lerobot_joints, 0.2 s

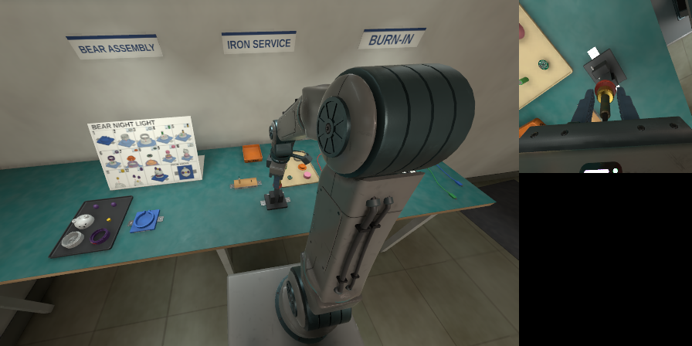R joints -1 6 0 123 0 50 -63, 432 1 137, 0 0 -100, -90 44 0, 35. Torso joints 429. Camera 3 138 642, 69 -10 -72, -15 -99 0
{"j1.pos": -0.6, "j2.pos": 6.0, "j3.pos": -0.4, "j4.pos": 123.5, "j5.pos": -0.1, "j6.pos": 50.4, "j7.pos": -63.3, "grip.pos": 31, "t1.pos": 429.2}

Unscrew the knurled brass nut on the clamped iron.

{"j1.pos": -2.8, "j2.pos": 6.0, "j3.pos": -2.7, "j4.pos": 123.4, "j5.pos": 0.2, "j6.pos": 50.5, "j7.pos": -31.5, "grip.pos": 31, "t1.pos": 429.2}
